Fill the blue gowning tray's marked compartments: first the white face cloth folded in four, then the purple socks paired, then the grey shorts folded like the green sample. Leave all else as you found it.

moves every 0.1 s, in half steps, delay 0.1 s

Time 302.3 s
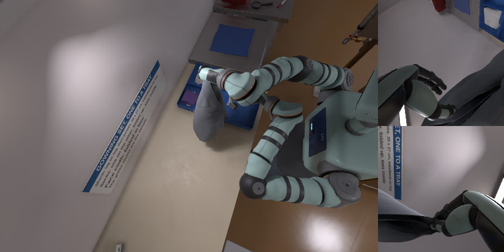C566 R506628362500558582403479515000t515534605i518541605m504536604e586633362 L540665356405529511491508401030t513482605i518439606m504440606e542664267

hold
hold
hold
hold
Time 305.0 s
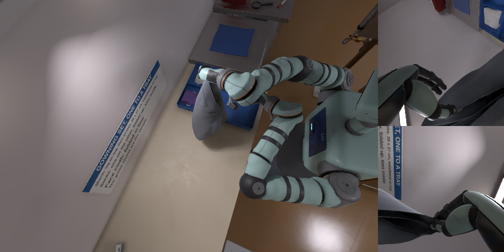C566 R506628362500558582403479515000t515534605i518541605m504536604e586633362 L540665356405529511491508401030t513482605i518439606m504440606e542664267

hold
hold
hold
hold
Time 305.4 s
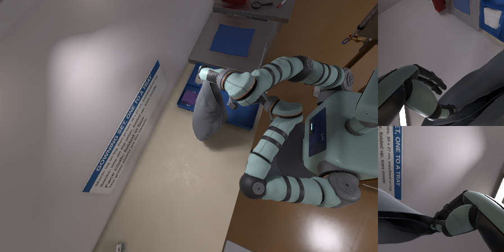C566 R506628362500558582403479515000t515534605i518541605m504536604e586633362 L540665356405529511491508401030t513482605i518439606m504440606e542664267

hold
hold
hold
hold
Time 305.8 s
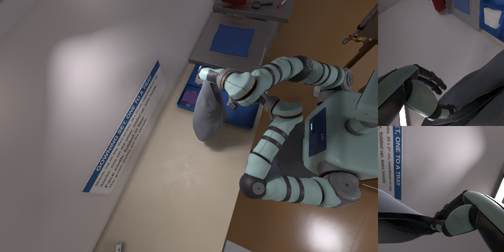C566 R506628362500558582403479515000t515534605i518541605m504536604e586633362 L540665356405529511491508401030t513482605i518439606m504440606e542664267

hold
hold
hold
hold
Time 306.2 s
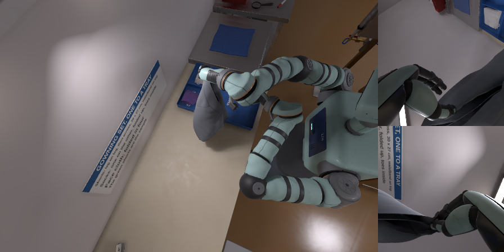C566 R506628362500558582403479515000t515534605i518541605m504536604e586633362 L540665356405529511491508401030t513482605i518439606m504440606e542664267

hold
hold
hold
hold
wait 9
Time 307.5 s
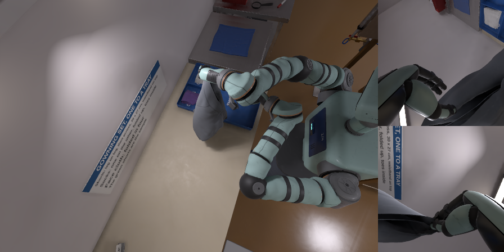C566 R506628362500558582403479515000t515534605i518541605m504536604e586633362 L540665356405529511491508401030t513482605i518439606m504440606e542664267

hold
hold
hold
hold
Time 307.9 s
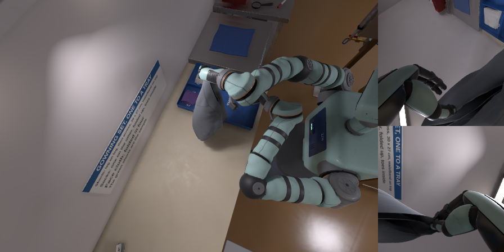C566 R506628362500558582403479515000t515534605i518541605m504536604e586633362 L540665356405529511491508401030t513482605i518439606m504440606e542664267

hold
hold
hold
hold
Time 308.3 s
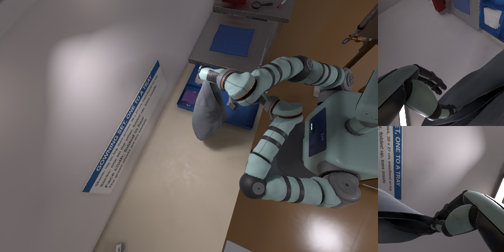C566 R506628362500558582403479515000t515534605i518541605m504536604e586633362 L540665356405529511491508401030t513482605i518439606m504440606e542664267

hold
hold
hold
hold
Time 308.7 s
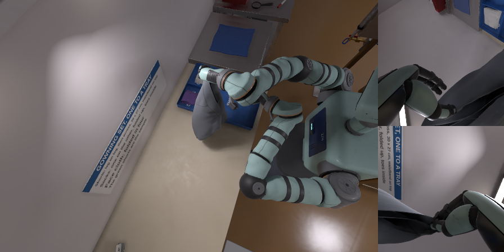C566 R506628362500558582403479515000t515534605i518541605m504536604e586633362 L540665356405529511491508401030t513482605i518439606m504440606e542664267

hold
hold
hold
hold
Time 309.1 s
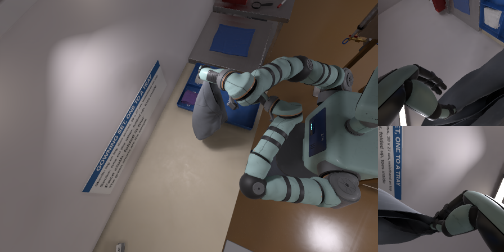C566 R506628362500558582403479515000t515534605i518541605m504536604e586633362 L540665356405529511491508401030t513482605i518439606m504440606e542664267

hold
hold
hold
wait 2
L496496497501504502500
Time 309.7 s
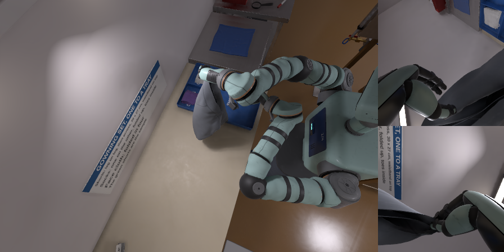C566 R506628362500558582403479515000t515534605i518541605m504536604e586633362 L540665356405529511491508401030t513482605i518439606m504440606e542664267

L490494494501508502500
L484492490499512503500
L479490488499516503500
L475490485498518501500
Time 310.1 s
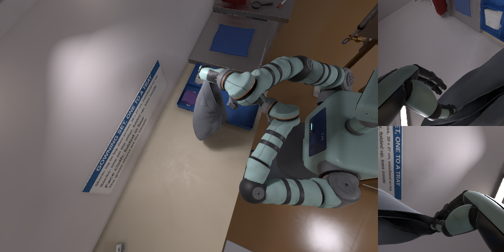C566 R506628363500558582403479515000t515534605i518541605m504536604e586633362 L537664355406528518483507402030t513482605i518439606m504440606e541667260

L472490484498518501500
L471490485499518503500
L471490485499520503500
L471488485499520503500
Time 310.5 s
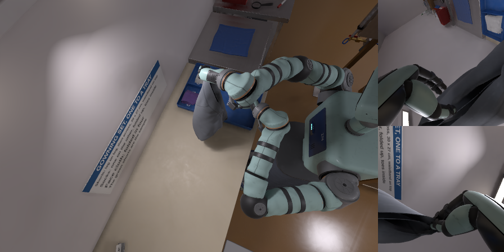C566 R506628362500558582403479515000t515534605i518541605m504536604e586633362 L530662352409527531470506405030t513482605i518439606m504440606e542669248

L471488485499520503500
L473490486499518503500
L477490489499516503500
L482492491499512503500
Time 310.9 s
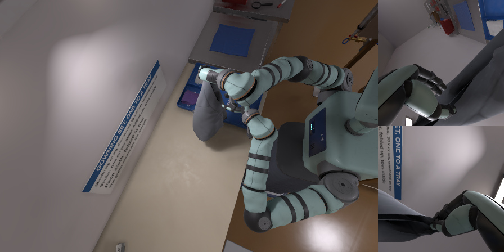C566 R506628362500558582403479515000t515534605i518541605m504536604e586633362 L523660349414526544456504410030t513482605i518439606m504440606e545670240

L488494495499510503500
hold
L503496501
hold
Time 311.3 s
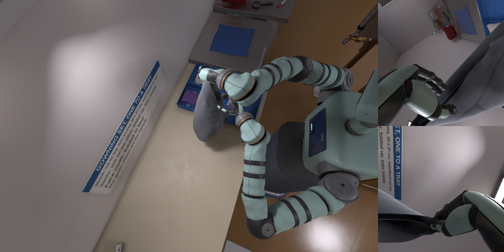C566 R506628362500558582403479515000t515534605i518541605m504536604e586633362 L520660348416525549451504413030t513482605i518439606m504440606e545670238

hold
hold
hold
hold
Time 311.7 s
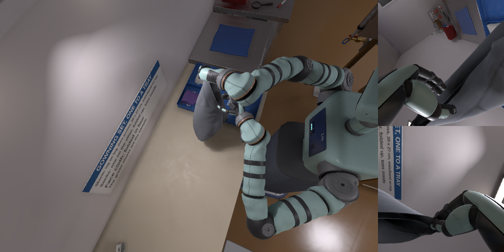C566 R506628362500558582403479515000t515534605i518541605m504536604e586633362 L520660347416525549451504413030t513482605i518439606m504440606e545670238

hold
hold
hold
hold
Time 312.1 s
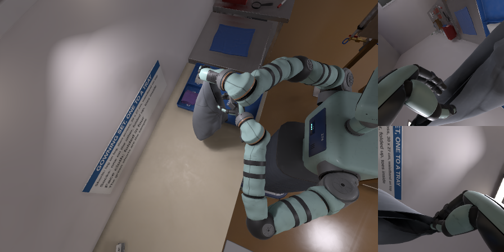C566 R506628362500558582403479515000t515534605i518541605m504536604e586633362 L520660347416525548451504413030t513482605i518439606m504440606e545670238

hold
hold
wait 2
L500498504
L497498508
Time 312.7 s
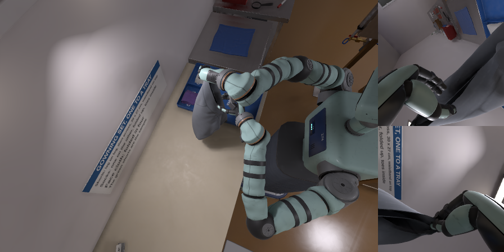C566 R506628362500558582403479515000t515534605i518541605m504536604e586633362 L520660348416525548451503413030t513482605i518439606m504440606e545670238

L495498509
L494498510499500498500
L491498509
L488498508
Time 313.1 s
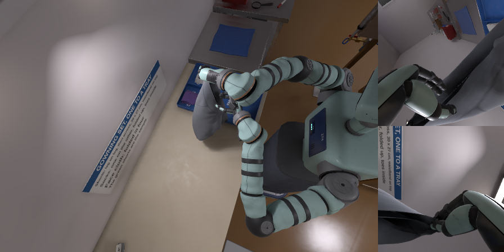C566 R506628362500558582403479515000t515534605i518541605m504536604e586633362 L517660349416526548451504413030t513482605i518439606m504440606e545670240

L487500506
L486500503
L485500501
L484500499
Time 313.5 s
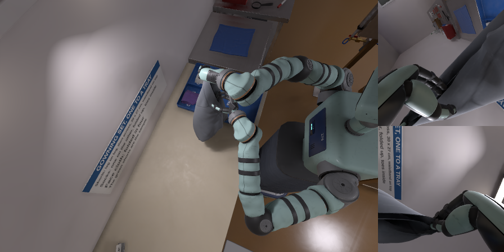C566 R506628362500558582403479515000t515534605i518541605m504536604e586633362 L513661350417526548451504413030t513482605i518439606m504440606e544670240

L486500498
L487500500
L487500500
L487500500
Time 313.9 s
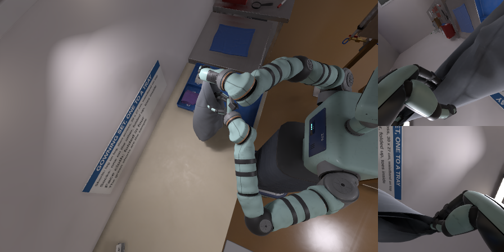C566 R506628362500558582403479515000t515534605i518541605m504536604e586633362 L509661349417526548451504413030t513482605i518439606m504440606e544670240

L487500502
L490502503
L492502502
L495500503
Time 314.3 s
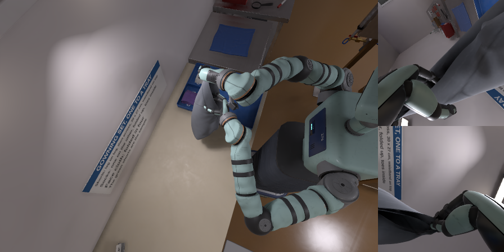C566 R506628362500558582403479515000t515534605i518541605m504536604e586633362 L506662349416526548451504413030t513482605i518439606m504440606e544671240

hold
hold
hold
hold
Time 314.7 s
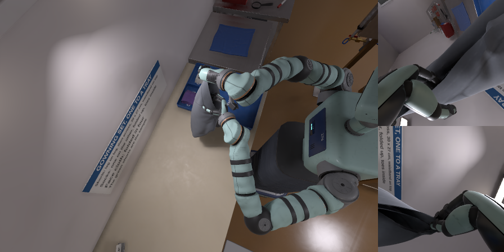C566 R506628362500558582403479515000t515534605i518541605m504536604e586633362 L505662349416526548451504413030t513482605i518439606m504440606e544671241

hold
hold
hold
hold
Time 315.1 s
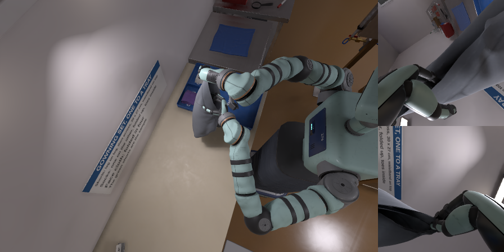C566 R506628362500558582403479515000t515534605i518541605m504536604e586633362 L505662349416526548451504413030t513482605i518439606m504440606e544671241

hold
hold
hold
hold
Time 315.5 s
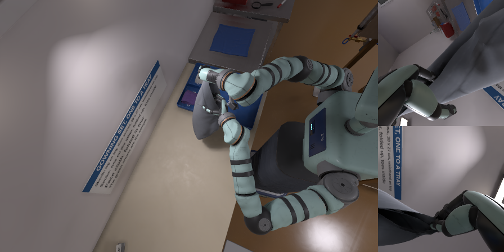C566 R506628362500558582403479515000t515534605i518541605m504536604e586633362 L505662349416526548451504413030t513482605i518439606m504440606e544671241

hold
hold
hold
hold
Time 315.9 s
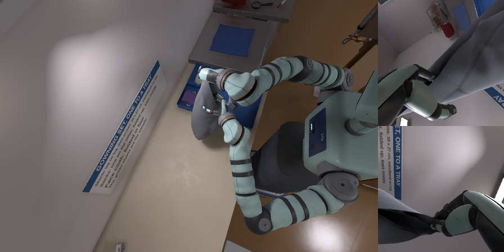C566 R506628362500558582403479515000t515534605i518541605m504536604e586633362 L505662349416526548451504413030t513482605i518439606m504440606e544671241

hold
hold
hold
hold
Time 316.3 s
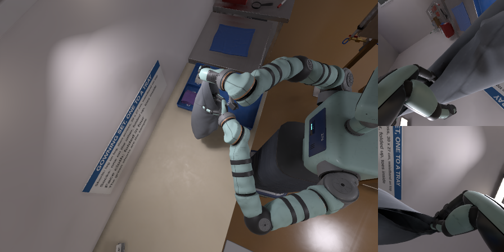C566 R506628362500558582403479515000t515534605i518541605m504536604e586633362 L505662349416526548451504413030t513482605i518439606m504440606e544671241

hold
L508496503
L513494505
L519492506
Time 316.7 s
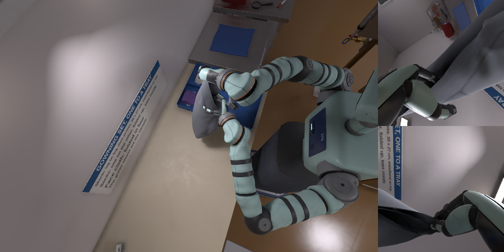C566 R506628362500558582403479515000t515534605i518541605m504536604e586633362 L506662349416526548451504413030t513482605i518439606m504440606e544671241

L521492506
L522492505
L526490503
L528490502
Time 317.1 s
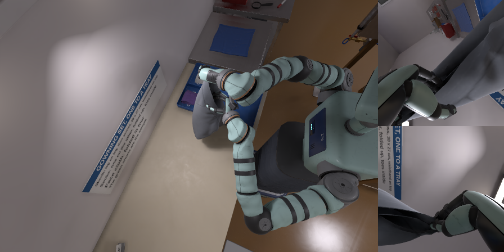C566 R506628362500558582403479515000t515534605i518541605m504536604e586633362 L510661350416526548451504413030t513482605i518439606m504440606e544670241

L527490500
L527488500
L523488498
L515486499
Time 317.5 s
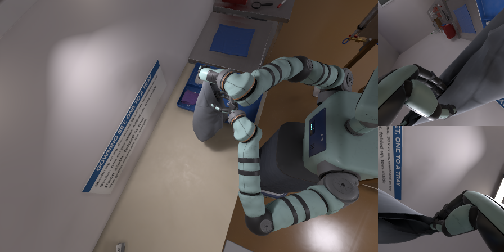C566 R506628362500558582403479515000t515534605i518541605m504536604e586633362 L515659349416526548451504413030t513482605i518439606m504440606e545669240

L506482499
L501480497
L498480496
L498482496
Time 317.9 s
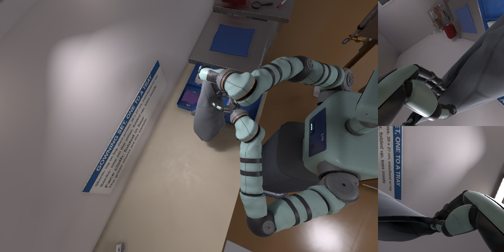C566 R506628362500558582403479515000t515534605i518541605m504536604e586633362 L515656349416526548451504413030t513482605i518439606m504440606e545666240

L499484498
hold
hold
hold
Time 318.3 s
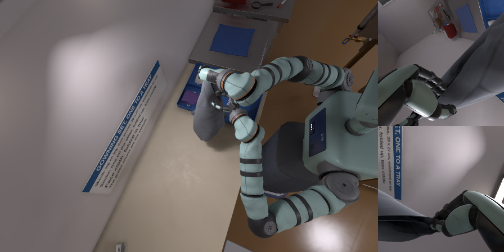C566 R506628362500558582403479515000t515534605i518541605m504536604e586633362 L514654348416526548451504413030t513482605i518439606m504440606e545665239

hold
hold
hold
hold
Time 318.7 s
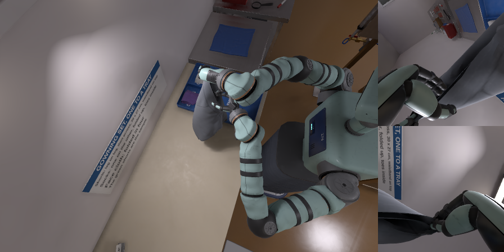C566 R506628362500558582403479515000t515534605i518541605m504536604e586633362 L514654348416526548451504413030t513482605i518439606m504440606e545665239

hold
hold
hold
hold
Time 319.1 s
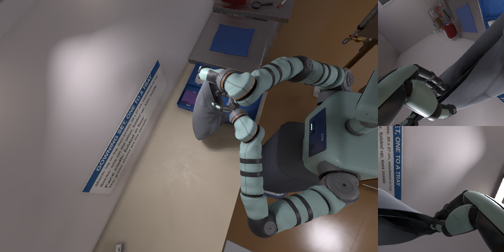C566 R506628362500558582403479515000t515534605i518541605m504536604e586633362 L514654348416526548451504413030t513482605i518439606m504440606e545665239

hold
hold
hold
hold
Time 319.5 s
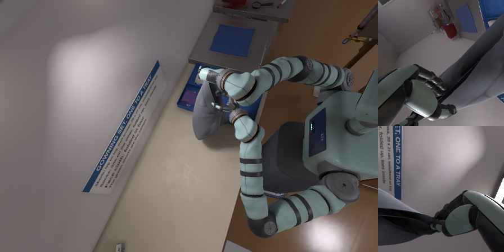C566 R506628362500558582403479515000t515534605i518541605m504536604e586633362 L514654348416526548451504413030t513482605i518439606m504440606e545665239

hold
hold
hold
hold
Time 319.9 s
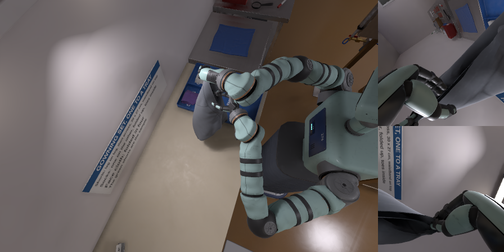C566 R506628362500558582403479515000t515534605i518541605m504536604e586633362 L514654348416526548451504413030t513482605i518439606m504440606e545665239

hold
hold
hold
hold
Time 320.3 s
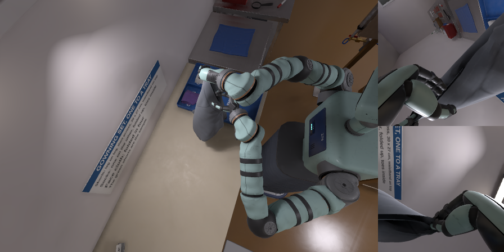C566 R506628362500558582403479515000t515534605i518541605m504536604e586633362 L514654348416526548451504413030t513482605i518439606m504440606e545665239

hold
hold
hold
hold
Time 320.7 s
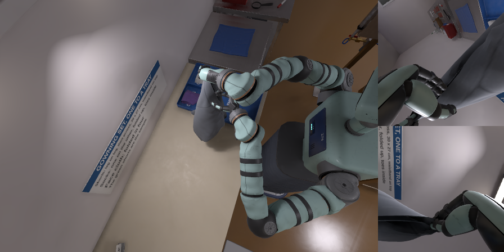C566 R506628362500558582403479515000t515534605i518541605m504536604e586633362 L514654348416526548451504413030t513482605i518439606m504440606e545665239

R505504502e497512499 L504504503e497512504
R505520502e487536502 L504520503e497526504
R504536505e478562506 L503536501e496538502
R503544505e475574508 L501542502e494544501
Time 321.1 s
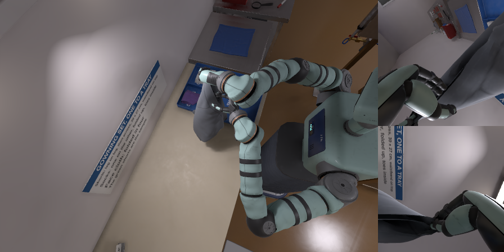C566 R506633362500558581403479515000t515534605i518541605m504536604e583640363 L514659348416526548451504413030t513482605i518439606m504440606e545670239

R504542503e476574505 L502540504e494542501
R507530501e480566496 L505530502e494536501
R512514501e487552486 L509514500e496522502
Re492530488 L509498500501498502500
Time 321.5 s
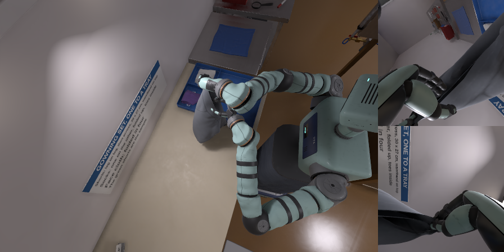C566 R505640362500558581403480515000t515534605i518541605m504536604e579655363 L514667348417526548451504413030t513482605i518439606m504440606e544678239

hold
hold
hold
hold
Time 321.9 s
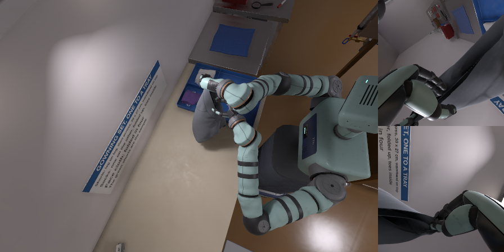C566 R506640362500558582403479515000t515534605i518541605m504536604e578656363 L515666348416525548452504413030t513482605i518439606m504440606e544678239

hold
L503498501
hold
hold
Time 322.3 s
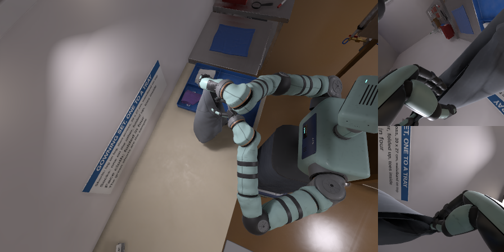C566 R506640362500558582403479515000t515534605i518541605m504536604e578656363 L514666348416526548452504413030t513482605i518439606m504440606e544678239

hold
hold
hold
hold
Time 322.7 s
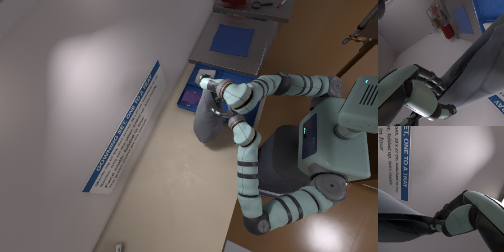C566 R506640362500558582403479515000t515534605i518541605m504536604e578656363 L514666348416526548452504413030t513482605i518439606m504440606e544678239

hold
R505496502
hold
hold
hold
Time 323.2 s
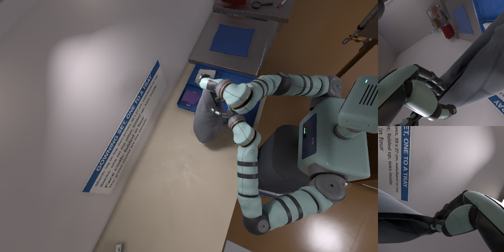C566 R506640362500558582403479515000t515534605i518541605m504536604e578656362 L514666348416526548452504413030t513482605i518439606m504440606e544678239

hold
hold
hold
hold
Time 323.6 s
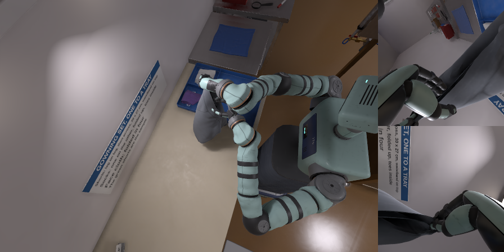C566 R506640362500558582403479515000t515534605i518541605m504536604e578656362 L514666348416526548452504413030t513482605i518439606m504440606e544678239

hold
hold
hold
hold
